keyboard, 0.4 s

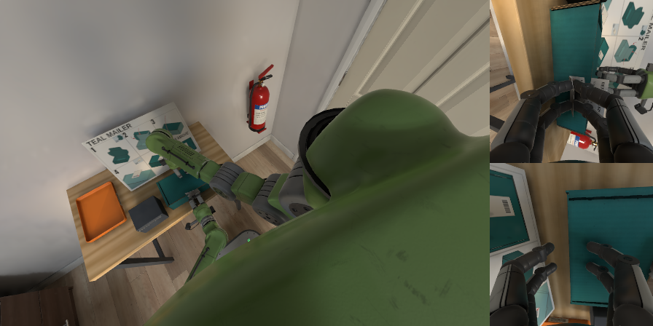R -326 733 383, -6 100 8, 58 10 -81, 49, tips 19 -33 147, 18 31 147, -18 32 147, -18 -33 147. L -243 775 244, -54 34 77, -19 -94 28, 0, tips 19 7 144, 18 -5 142, -18 -5 143, -18 7 144. Base. Camera 821, 0 87 49, 100 0 0

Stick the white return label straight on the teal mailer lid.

R> d11 s15 i1 j1 z3 index 0 1 0 middle 0 1 0 L> a1 w2 thumb 0 2 1 index 0 -2 2 ring 0 1 0
